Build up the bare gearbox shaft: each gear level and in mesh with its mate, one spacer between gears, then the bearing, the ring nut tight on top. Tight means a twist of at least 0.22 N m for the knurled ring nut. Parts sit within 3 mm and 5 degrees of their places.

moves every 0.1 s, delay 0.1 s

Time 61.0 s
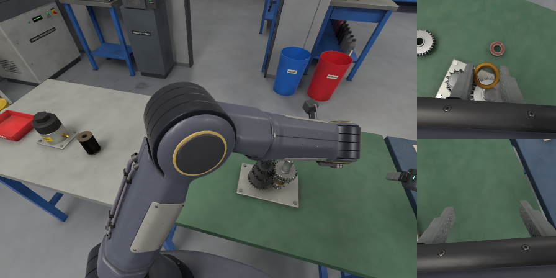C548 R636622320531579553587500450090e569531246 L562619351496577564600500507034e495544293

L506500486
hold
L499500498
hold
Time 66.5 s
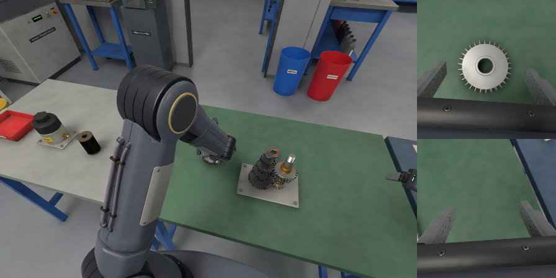C548 R636623320531579553587500450090e569531246 L505661378493582557599500512110e482547312

hold
L500499499
L500501500
L499507504500497500500
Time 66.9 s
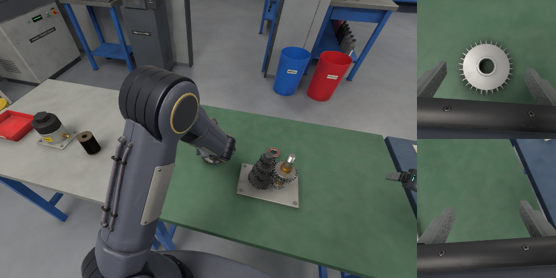C548 R636623320531579553587500450090e569532246 L505661378493582557599500513110e483547312

L498513508500495500500
L498519509500494500500
L498521508500494500500
L499518504
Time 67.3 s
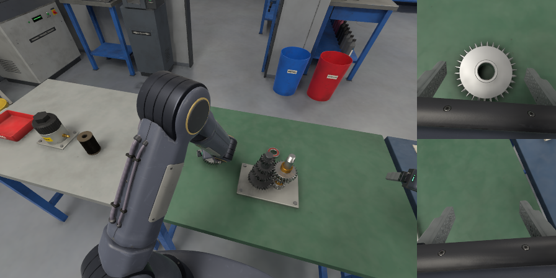C548 R636623320531579553587500450090e569531246 L505669382488582556598501521110e488553317

L499513501e513510503
L499507499
hold
L499500499
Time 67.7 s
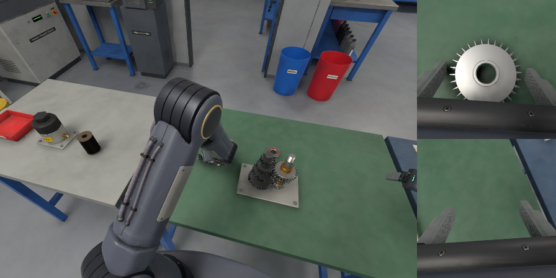C548 R636623320531579553587500450090e569531246 L505672383487582556598500521110e492556317

hold
L499500499500500500460
L499499499500500500460
L499499499500500500460
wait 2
L499500500500500500460
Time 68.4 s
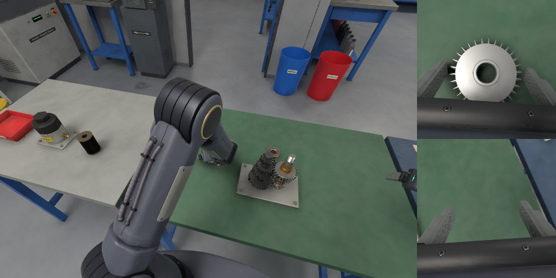C548 R636623320531579553587500450090e569531246 L505672382487582556598501521095e492556317

L500500500500500500490
L500500500500500499490
L500498500500500499490
L501487499500500500500
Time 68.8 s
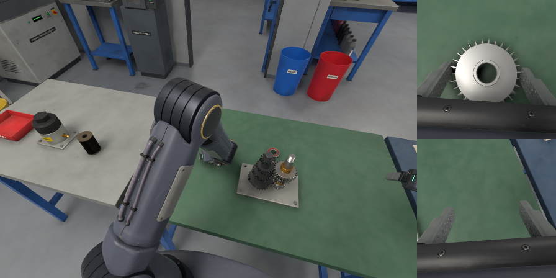C548 R636623320531579553587500450090e569531246 L505672382488582556598500522095e491556318

L503472498
L509459493501498500500
L517451488501495500500
L523449485500494500500
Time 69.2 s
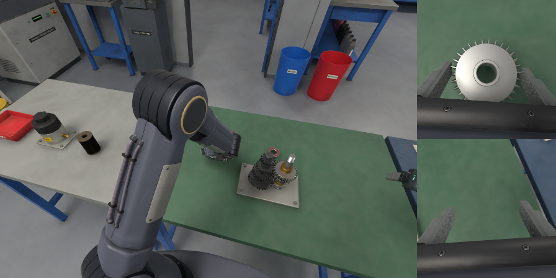C548 R636622319531579553587500450090e569531246 L508661380486582556597500524095e485550314

L525449484500495500500
L525451484501495500500
L526452484501495499500
L529453483501494499500
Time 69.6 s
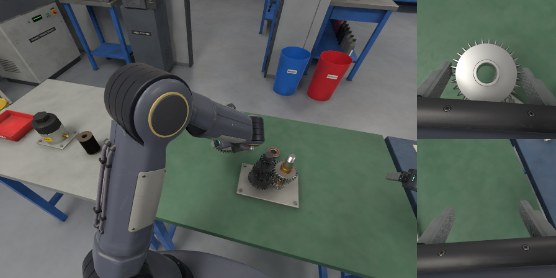C548 R636623320531579553587500450090e569531246 L519638373481582554595501532095e479542305

L532455481501494500500
L534461479500494500500
L537464477500494500500
L540470475501494500500
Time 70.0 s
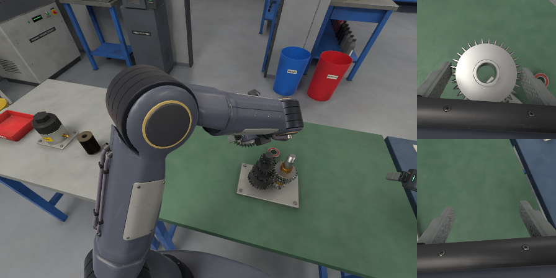C548 R636623320531579553587500450090e569531246 L532623366477582552592501540095e482541302

L542477473501494500500
L544485472501494500500e537513488
L543492473501494500500
L538499476501494500500
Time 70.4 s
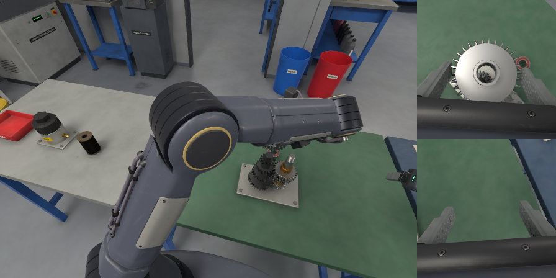C548 R636623320531579553587500450090e569531246 L550615355472582550588501548095e495545297

L532505479500495499500
L522509485500497499500
L513509490501498500500
L505505495501499500500
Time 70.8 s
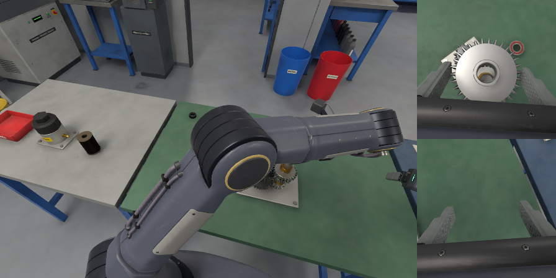C548 R636623320531579553587500450090e568531246 L563619347469582548584500554095e508553295

hold
hold
hold
L499504499
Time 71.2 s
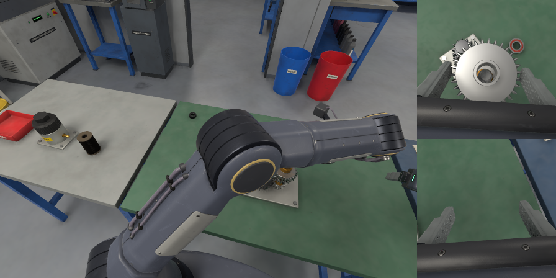C548 R636623320531579553587500450090e569531246 L563620347469582548584500554095e509554294

L499510498
L499515498
L499516499
L499517499
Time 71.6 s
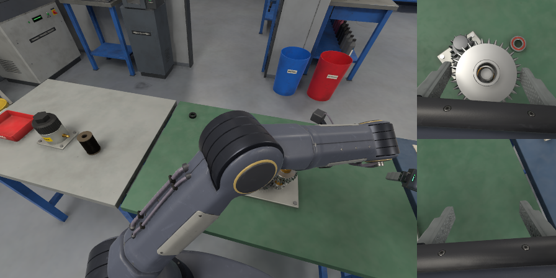C548 R636623320531579553587500450090e569531246 L563626347469582548584500554095e510555295

L499517499
L499516499
L499512499
L499509499
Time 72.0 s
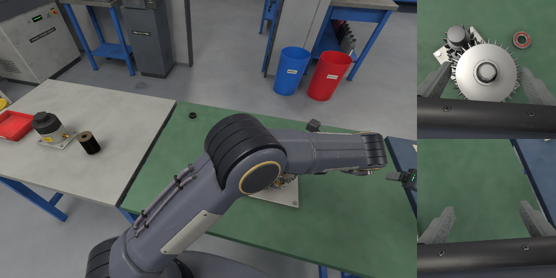C548 R636623320531579553587500450090e569531246 L564634346469582548584500554095e512557296

L499508499
L499504499
hold
hold
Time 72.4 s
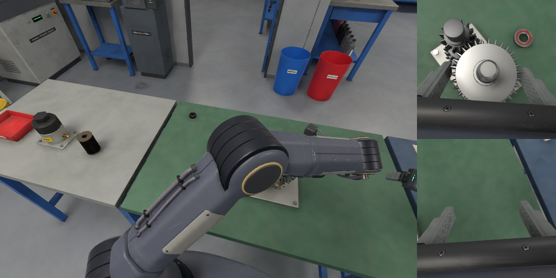C548 R636623320531579553587500450090e569531246 L564636346469582548584500554095e513558296

L499498499
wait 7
L499498499500500500510
L499499499
hold
hold
hold
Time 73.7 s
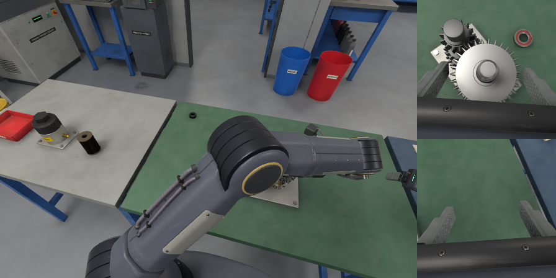C548 R636623320531579553587500450090e569531246 L564636347469582548584500554105e513558296

L502494494
L507485487
L510478486500503500500
L510476493500508500500
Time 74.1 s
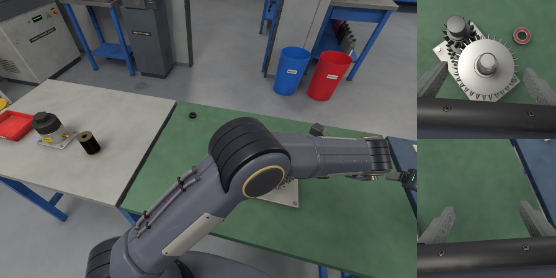C548 R636623320531579553587500450090e569531246 L567631343469582549585500553105e513557294

L506481504500513500500
L501489514501516500500
L498495521501519500500
L497498524500520500500
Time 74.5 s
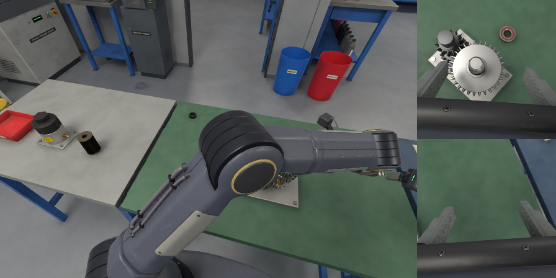C548 R636623320531579553587500450090e569531246 L568626346479581554593500536105e510554295

L496499526500520500500
L496499526501519500469
L497499525501519499500
L497500525501520499500
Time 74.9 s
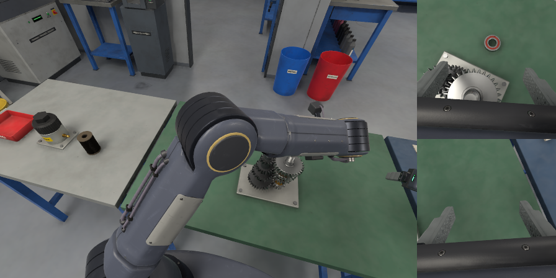C548 R636623320531579553587500450090e569531246 L568626359497581558600500504105e499550302

L496501524500520500500
L496502522500519500500
L497503521501519499500
L497506520501519499500
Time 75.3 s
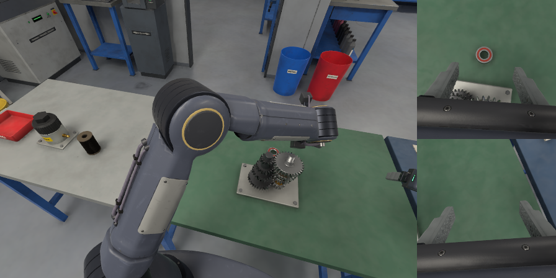C548 R636623320531579553587500450090e569531246 L567627369514581557597500475074e491549309

L498506518500519499500
L498508517500520500500
L498509515500520500500
L498511514501520499500
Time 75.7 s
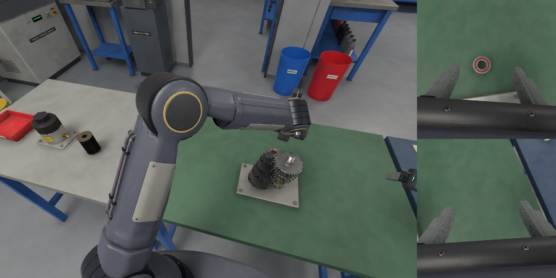C548 R636623320531579553587500450090e569531246 L566630376528581552588501452074e485551315

L498512512501519499500
L498513511500519499500
L498514510500520499500
L498515509500520499500
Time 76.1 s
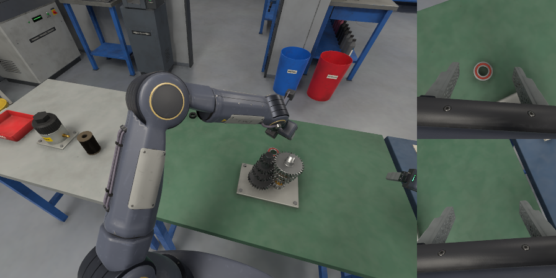C548 R636623320531579553587500450090e569531246 L566636381543580542570500429074e477556325

L499517506500519499500
L499518506500520499500
L499519504501520499500e484531524
L499521503501520499500
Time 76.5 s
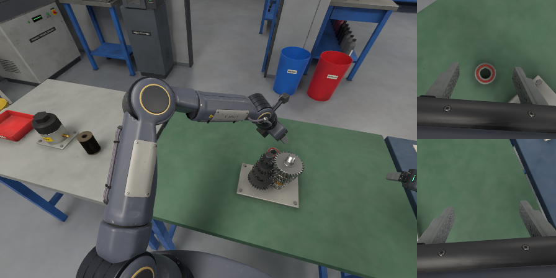C548 R636623319531579553587500450090e569531246 L566644384555579527544500410074e467570339

L500522500500520500500
L499524500500519500500
L499523499500518499500
L499521498500516499500
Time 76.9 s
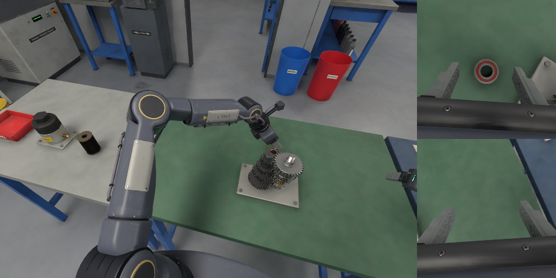C548 R636623319531579553587500450090e569531246 L566655385560579510517500401074e462586347

L500516498500513499500
L500512498500510499500
L499507498500506500500
L499503498
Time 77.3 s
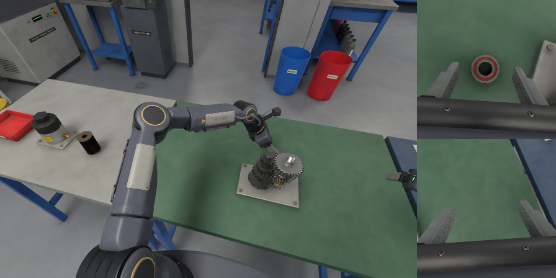C548 R636623319531579553587500450090e569531245 L566660384562579501503500400074e462595349

hold
hold
L500500500501500500490
L504506500
L509513500
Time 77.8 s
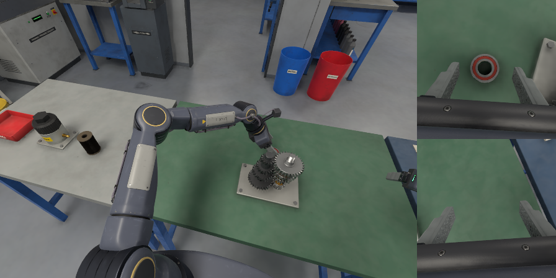C548 R636622319531579553587500450090e569531246 L567661384561579501502500400074e463596350

L511519500
L509521500
L504518500
L501514499
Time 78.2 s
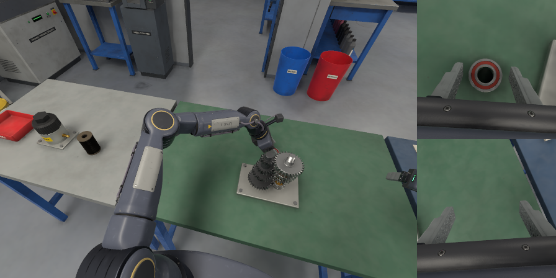C548 R636623319531579553587500450090e569531246 L571669385561579501502500400064e467602350

L500508499
hold
L499499500
hold
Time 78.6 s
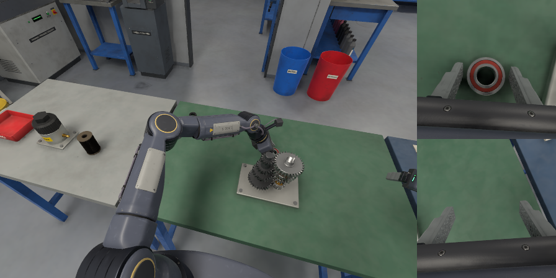C548 R636623319531579553587500450090e569531246 L571672385561579501502500400064e468604351

L499499499500500500460
L499499499500500500460
L499499499500500500460
L499499499500500499460
L499499499500500499490
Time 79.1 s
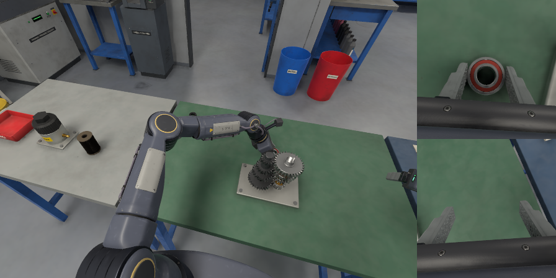C548 R636623319531579553587500450090e569531246 L571672385561579501502500400052e467604351

L499499499500500500490
L499497499500500500490
L499485499
L499471499
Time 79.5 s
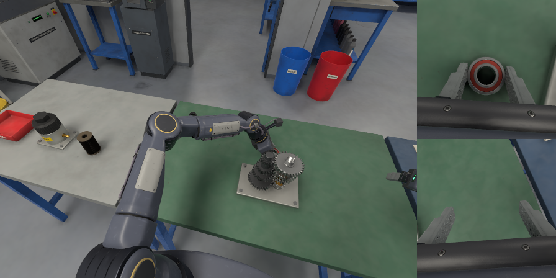C548 R636623319531579553587500450090e569531245 L571670385562579501502500400051e467602350

L499457498500498500500
L499448497500497500500e497465492
L499442495500496500500
L499442492500495500500
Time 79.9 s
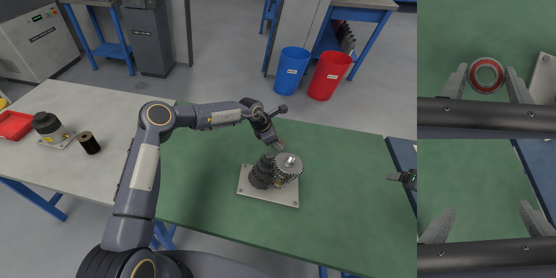C548 R636623319531579553587500450090e569531245 L571653384562579503505500400051e466593349

L498446485500494500500
L497448479500494500500
L495454469500494500500
L494461461500494500500
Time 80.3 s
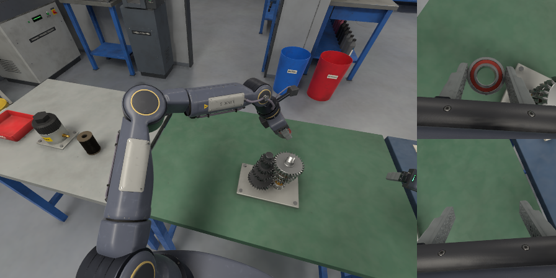C548 R636623319531579553587500450090e569531246 L570629375561579509515500401051e462572341

L493471454500494500500
L494479450500495500500
L494490454500496500500
L494495458500496500500
